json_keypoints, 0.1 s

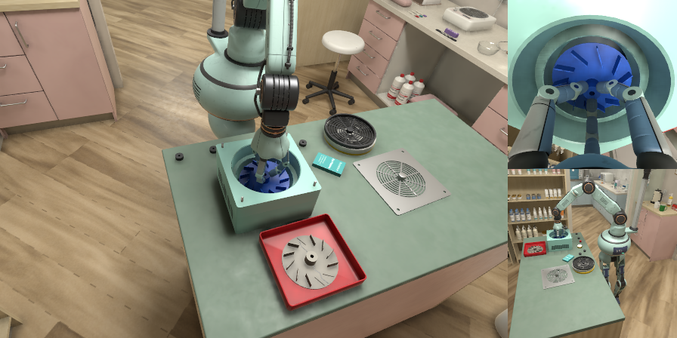R -152 -536 954, 0 0 -100, 25 -97 0, 20, tips 0 -16 145, 12 8 145, -20 11 147. Base. Camera -414 -1019 1560, 29 61 -74, 93 -35 7
{"arm": {"points": [-151.0, -536.7, 1074.5, -156.5, -517.3, 954.5, -146.5, -555.6, 954.4], "thumb": [0.0, -15.9, 145.2], "index": [12.4, 8.4, 145.4], "middle": [-19.8, 10.5, 147.4]}, "base": [0.0, 0.0, 0.000]}

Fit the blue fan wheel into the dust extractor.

{"arm": {"points": [-150.6, -537.6, 1060.5, -154.2, -525.3, 940.5, -147.9, -549.4, 940.4], "thumb": [-2.0, -5.9, 140.2], "index": [-3.7, 6.4, 138.3], "middle": [7.0, -3.5, 130.5]}, "base": [0.2, -0.1, 0.001]}
